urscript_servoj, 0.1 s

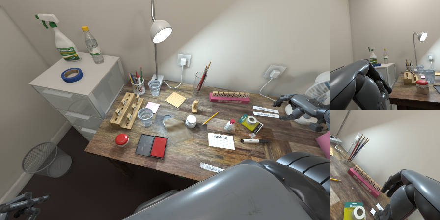R joints -53 29 55 128 75 -49 -15, 254 -620 189, 30 -9 -95, 91 -28 31, 42, tips 17 18 124, 26 76 125, 6 76 125, -13 40 67. L joints -63 40 10 121 -26 40 87, 295 317 135, 42 -64 -64, -84 -1 -55, 0, tips 24 -44 81, 23 -47 124, 6 -44 75, -13 -40 67. Torso joints 639. Base. Head -22 52. Camera 120 -28 637, 57 -23 -79, -38 -93 0
servoj([-0.9301, 0.5037, 0.9623, 2.2289, 1.3075, -0.8570, -0.2660]) # right
rq_move(144) # right
set_thumb([0.017, 0.018, 0.124]) # right
set_index([0.026, 0.076, 0.125]) # right
set_middle([0.006, 0.076, 0.125]) # right
set_ring([-0.013, 0.040, 0.067]) # right
servoj([-1.1055, 0.6953, 0.1770, 2.1062, -0.4462, 0.7007, 1.5237]) # left
rq_move(255) # left
set_thumb([0.024, -0.044, 0.081]) # left
set_index([0.023, -0.047, 0.124]) # left
set_middle([0.006, -0.044, 0.075]) # left
set_ring([-0.013, -0.040, 0.067]) # left
set_torso([0.639])
set_base([0.000, 0.000, 0.0000])
set_head([-0.3847, 0.9064])

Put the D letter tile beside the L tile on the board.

halt
